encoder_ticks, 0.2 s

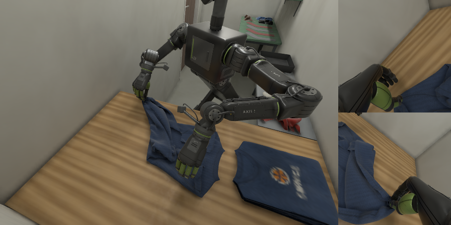R joints 47 21 -46 120 34 -99 35, 444 -36 118, 0 -1 -100, 89 45 0, 0, tips 14 41 124, 17 55 125, 4 52 125, -12 48 122, -28 50 109. L joints 96 74 -100 105 59 -64 59, 509 411 127, 0 0 -100, -94 -34 0, 35, tips 15 -22 124, 21 -71 126, 4 -72 125, -13 -72 122, -27 -74 110. Torso joints 362. Base. Camera 734 622 675, -42 -60 -69, -83 56 2
2581,2287,1524,3415,2439,919,2452,0,14,41,124,17,55,125,4,52,125,-12,48,122,-28,50,109,3139,2895,911,3247,2720,1320,2725,35,15,-22,124,21,-71,126,4,-72,125,-13,-72,122,-27,-74,110,362,0,0,2048

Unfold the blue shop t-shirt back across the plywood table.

2581,2287,1524,3415,2439,919,2452,0,20,76,106,20,36,117,5,43,120,-12,48,122,-28,49,109,3128,2874,914,3264,2704,1309,2760,42,15,-18,124,21,-75,125,4,-76,125,-13,-75,122,-27,-77,110,362,0,0,2048
